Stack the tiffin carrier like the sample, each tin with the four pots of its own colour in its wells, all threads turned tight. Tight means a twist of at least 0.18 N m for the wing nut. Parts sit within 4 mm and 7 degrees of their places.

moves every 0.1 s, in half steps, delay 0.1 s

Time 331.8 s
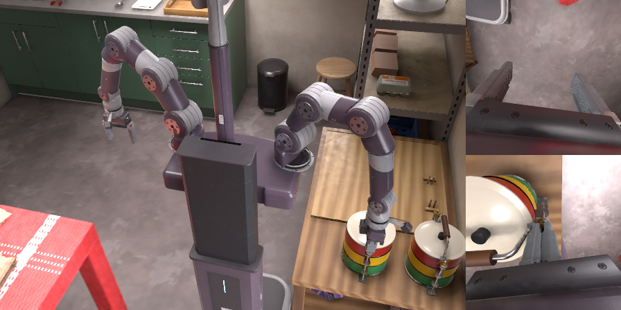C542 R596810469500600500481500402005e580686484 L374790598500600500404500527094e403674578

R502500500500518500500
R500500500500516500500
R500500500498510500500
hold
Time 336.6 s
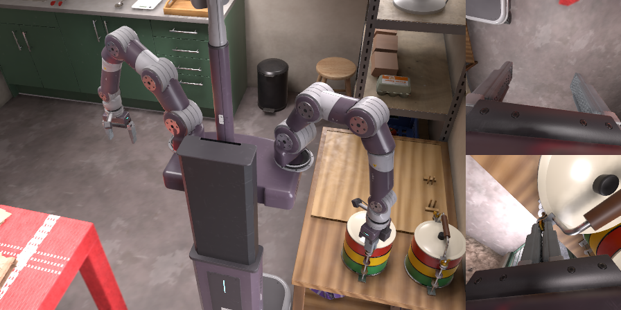C542 R596810469500600500576500564007e580686484 L374790598500600500404500527094e403674578

hold
hold
hold
hold
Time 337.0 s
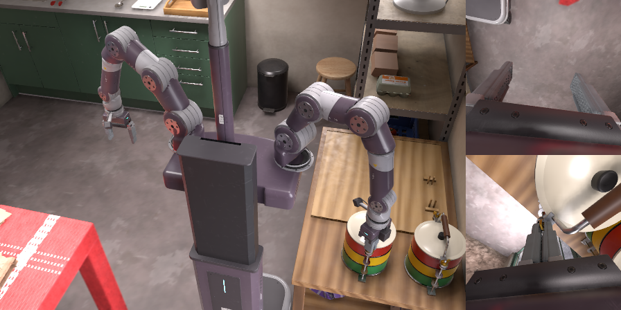C542 R596810469500600500578500563006e580686484 L374790598500600500404500527094e403674578

R500500500
hold
R500500500500508500500
R500500500500528500500
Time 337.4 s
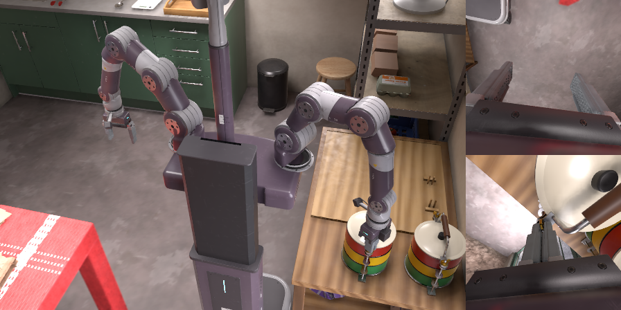C542 R596810469500600500578500562006e580686484 L374790598500600500404500527094e403674578

R500500500500544500500
R500500500500552498500
R500500500500548498500
R502500500500534500500
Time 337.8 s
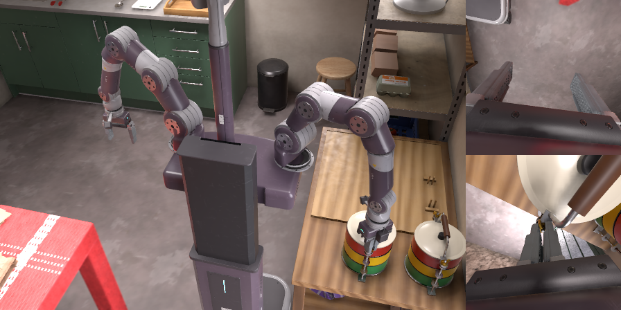C542 R596810469500600500595500532009e580686484 L374790598500600500404500527094e403674578

R502500500500492500500
hold
hold
hold
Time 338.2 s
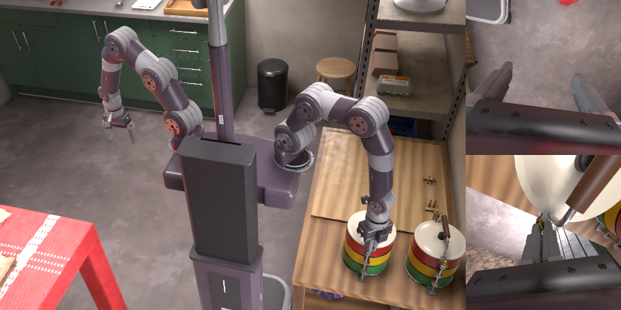C542 R596810469500600500594500535006e580686484 L374790598500600500404500527094e403674578

hold
hold
hold
hold
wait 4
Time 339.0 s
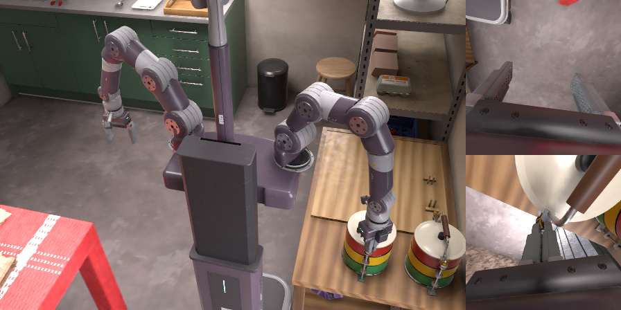C542 R596810469500600500594500535006e580686484 L374790598500600500404500527094e403674578

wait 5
R502498500
hold
hold
hold
hold
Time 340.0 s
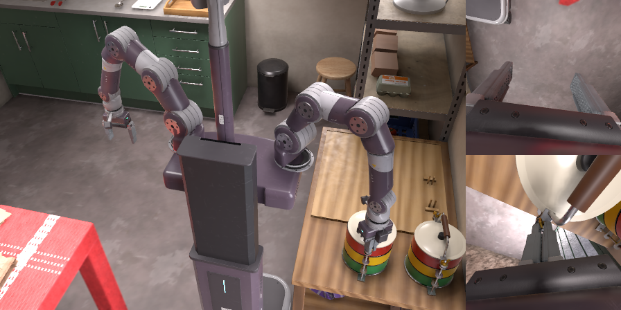C542 R596810469500600500594500535006e580686484 L374790598500600500404500527094e403674578

hold
hold
hold
hold
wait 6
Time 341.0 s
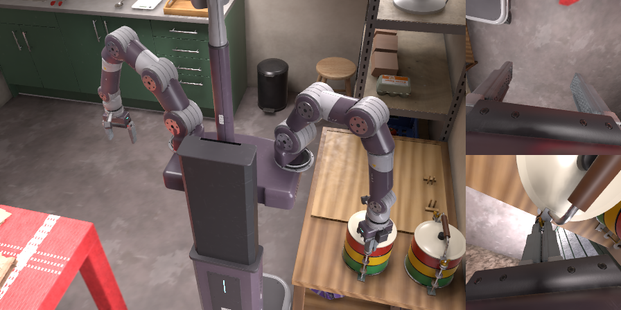C542 R596810469500600500594500535006e580686484 L374790598500600500404500527094e403674578

hold
hold
hold
hold
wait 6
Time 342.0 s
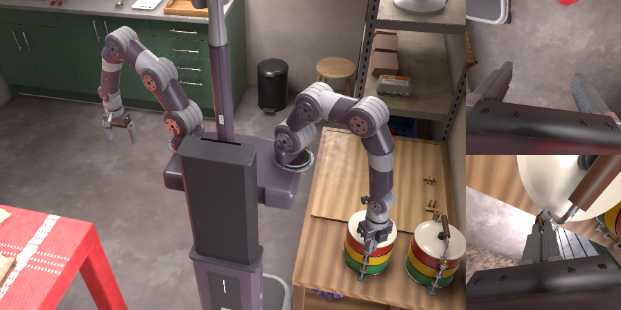C542 R596810469500600500594500535006e580686484 L374790598500600500404500527094e403674578

hold
hold
R502496502500478500508
R502492502500458502500
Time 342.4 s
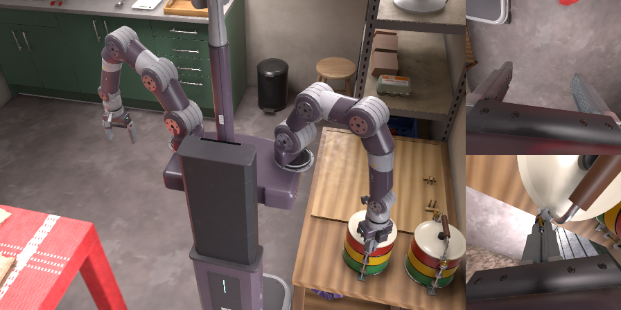C542 R596810469500600500591500541014e580686484 L374790598500600500404500527094e403674578

R500486502498470502500
R500476502500490500500
R500456502
R502438504500498500500
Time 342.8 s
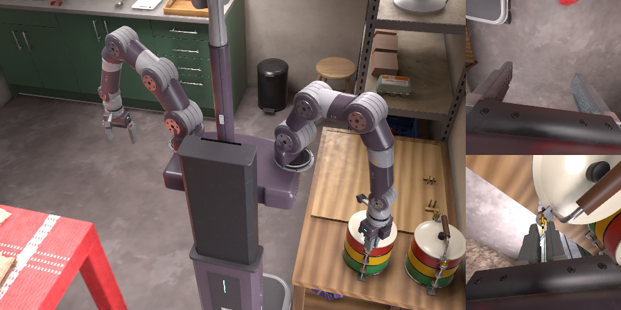C542 R596805469500600500585500553014e579684485 L374790598500600500404499527094e403674578

R506424523500486500500
R515418547500468500496
R526440580500448502500
R536474605500432502500
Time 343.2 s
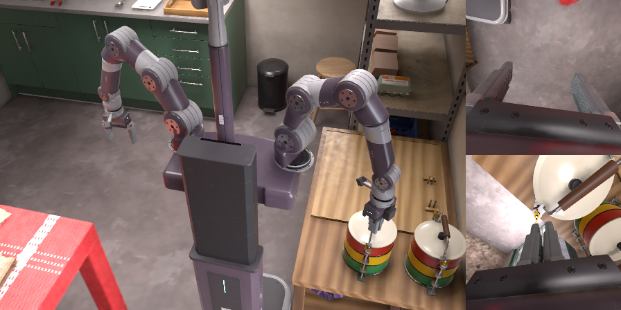C542 R599789478500600499570500571009e573670498 L374790598500600500404500527094e403674578

R542490615502422502500
R541494619502418500500
R540498617502420500500
R536508613502422500500
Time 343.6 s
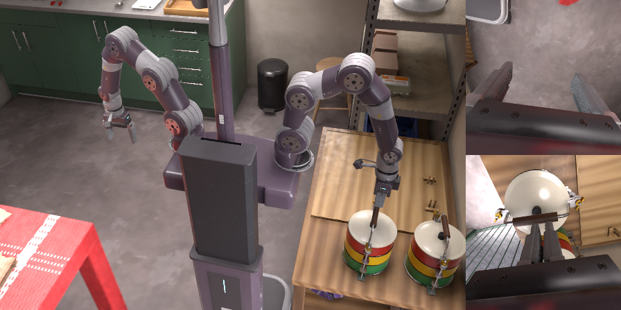C542 R607787499500600499526501597009e575668508 L374790598500600500404499527094e403674578

R529542590502438500500
R521572564502458500500
R512576533504478500500
R503562510
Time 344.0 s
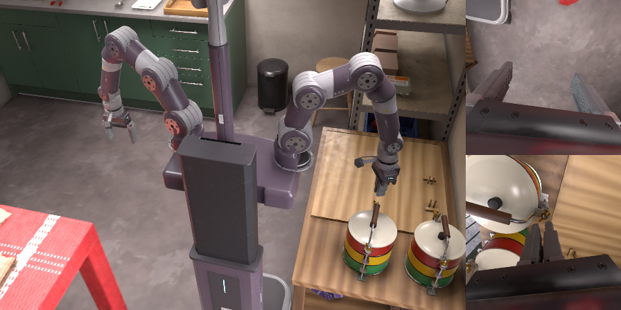C542 R612797516499600499487501599009e585674518 L374791598500600500404500527094e403674578

R500534500
R500510500500500498500
hold
hold
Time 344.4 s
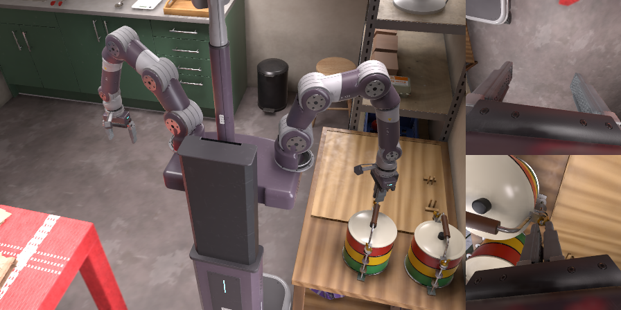C542 R613803516500600500485500599009e590680518 L374790598500600500404500527094e403674578

hold
R500500500
hold
hold
hold
